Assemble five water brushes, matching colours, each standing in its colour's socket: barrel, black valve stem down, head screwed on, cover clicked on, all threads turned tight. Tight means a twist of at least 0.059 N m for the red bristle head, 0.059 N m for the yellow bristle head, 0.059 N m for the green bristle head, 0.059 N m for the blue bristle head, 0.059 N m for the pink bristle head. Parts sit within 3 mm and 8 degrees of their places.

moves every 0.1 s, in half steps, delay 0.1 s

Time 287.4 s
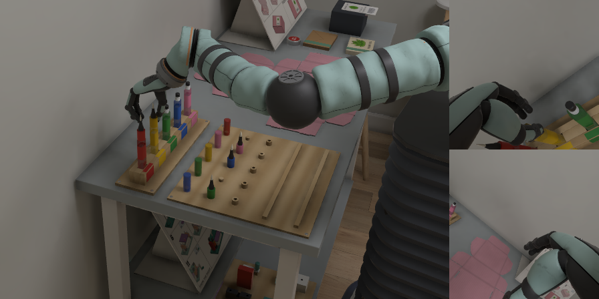C533 R574584605500600500413500549081t513490603i518589604m503590605e650553643 L467661520500600501599501487022t522478605i520444605m506444605e534610455

L549498461498496500500
L540498504t492498499
L513498544500498500500t498499500
L507498566500496500500
L508496568
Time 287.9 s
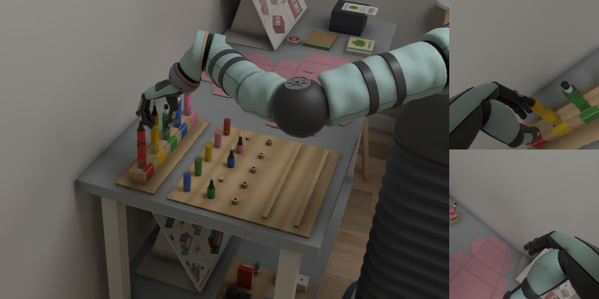C533 R574584603500600500413500549081t513490603i518589604m503590605e650553643 L473661517499600500600501491021t512478604i519445605m506444605e535610451

L483496557502500498500i503497501
L453498528500498500500i503501500
L466496482500490502500
L497496454500482502500i500501500
L518498460500474500500
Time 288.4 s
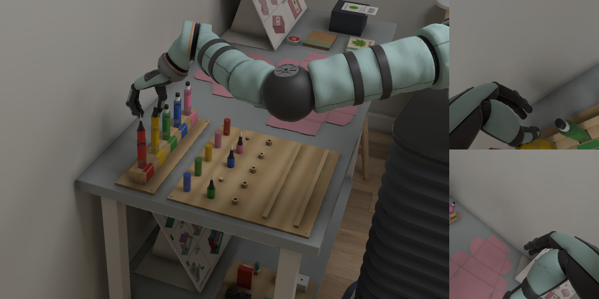C533 R574585606500600499413500549081t513490603i518589604m503590605e650553643 L467661524500600500600500499022t512478605i520443605m506444605e533611459

L525500483502472500500
L515502495500482500500
hold
hold
hold
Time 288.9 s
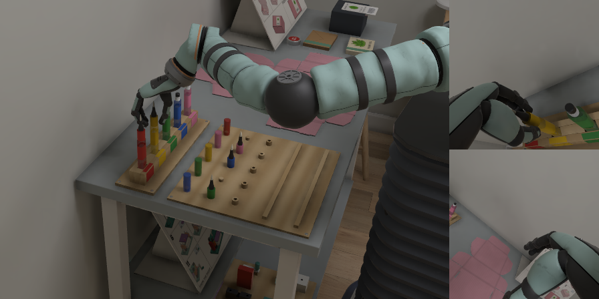C533 R574584604500600500413500549081t513490603i518589604m503590605e650553643 L470662520500600500599500514021t513477605i520444605m506444605e534612459

L504496499
hold
hold
Lt500494500i500505500m500505500
L504498499
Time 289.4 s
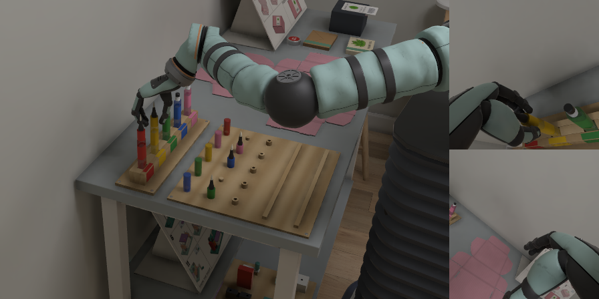C533 R574584604500600500413500549081t513490603i518589604m503590605e650553643 L470662520500600500599500514021t513477605i520444605m506444605e534612459

L506498499500504500500t500494500i500506500m500505500
L504496497500506500500m500505500
L504496497500508500500t500498499i500502499m500501500
L502496500500514500500t501489496i499505498m499503498
L502496500500528500500t502480493i499509497m499506497
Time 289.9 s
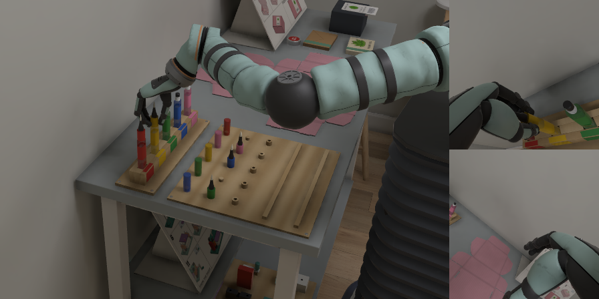C533 R574584604500600500413500549081t513490603i518589604m503590605e650553643 L471662520500600500600500509012t513473605i520449606m506449605e534612457

L502496500500542500500t503476490i498512496m499510495e503490475
L502496500500556500500
L502496500502566500500t501478491i497513495
L502496500502572500500
L502496500500572500500t497479491
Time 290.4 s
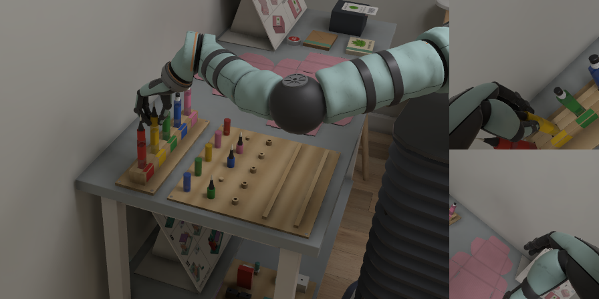C533 R574584604500600500413500549081t513490603i518589604m503590605e650553643 L471662520500600500592500461008t517470604i520448606m504451604e536610450

L502496500500572500500
L502496500502568500500t495482493i499514495m501504498
L504494499502544502500t493486494i499513495m501501499
L504494501t491485494i498514495
Lt491483493i497516494m500501499
